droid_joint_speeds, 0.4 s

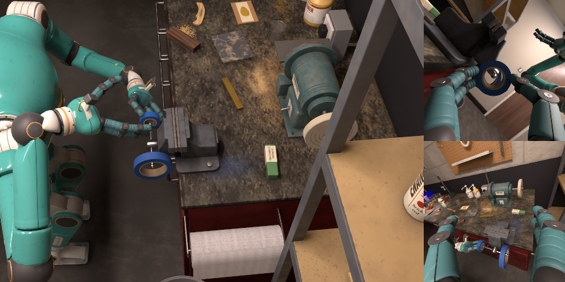R joints 44 88 58 141 -84 78 -35, 396 -239 1147, 85 44 -29, 39 -89 -22, 126, tips 0 -75 146, 12 74 147, -12 74 147. L joints 35 32 -22 118 -62 32 -121, 426 -28 826, 24 -95 22, -68 0 74, 52, tips 0 34 145, 12 -34 146, -12 -35 146. Torso joints 320. Camera 476 -992 2060, 9 57 -82, 99 -11 3

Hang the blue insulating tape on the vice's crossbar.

[0.00, 0.00, 0.00, 0.00, 0.00, 0.00, 0.00, 0.00, 0.000, 0.000, 0.000, 0.000, 0.000, 0.000, 0.000, 0.000, 0.000, 0.11, -0.13, -0.19, -0.09, -0.15, -0.13, 0.03, 0.71, 0.000, 0.000, 0.000, 0.000, 0.000, 0.000, 0.000, 0.000, 0.000, 0.000]
